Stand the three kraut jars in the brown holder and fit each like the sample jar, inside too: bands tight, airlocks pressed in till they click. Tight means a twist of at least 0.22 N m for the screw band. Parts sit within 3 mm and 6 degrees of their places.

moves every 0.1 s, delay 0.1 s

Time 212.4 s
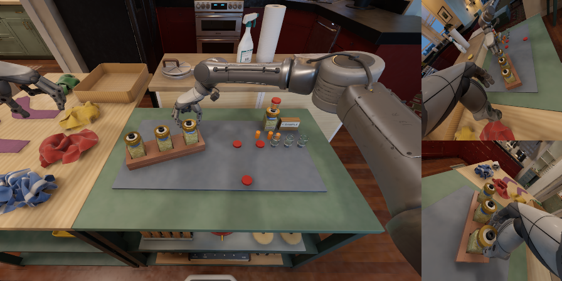C546 R478614383502600500401502515050t513517634i526583635m507582635r489544565e572537332 L381574351500600500415500447067t512491634i525407636m507407635r489457571e348536255 E500546

R502499498500533501500t502528494r500501497e495465495
R501499497500532501500t502529494e502492498
R501500497501536500500t502529493r500501498
R501500498501543500500t502529494
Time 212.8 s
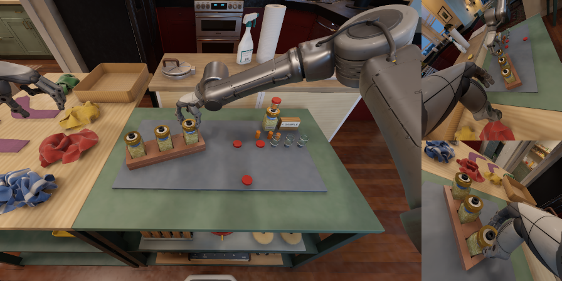C546 R479614383501600499420501560050t513517634i526583636m507582635r489545562e573530331 L381574351500600500415500447067t512491634i525407636m507407635r489457571e349536255 E500546

R501500499501549500500t502528494r500502499
R501500499501553500500t502528494e473513505
R501500499501554500500t502529494
R501499499500555499500t502529494e451506503
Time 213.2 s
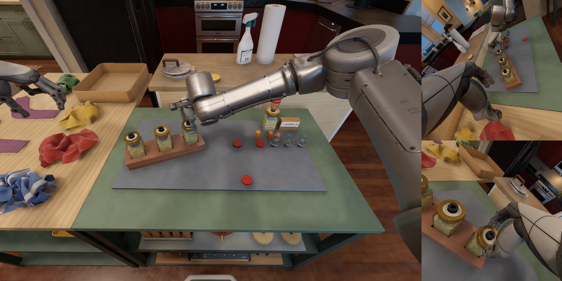C546 R479614383499600500479500598050t513517634i526583636m507582635r489547560e565536333 L381574351500600500415500447067t512491634i525407636m507407635r489457571e348536255 E500546

R501499499500552499500t502528494
R501499499500545499500t502529494e453506499
R501499498500536499500t502529494
R500499499500527498500t502529494
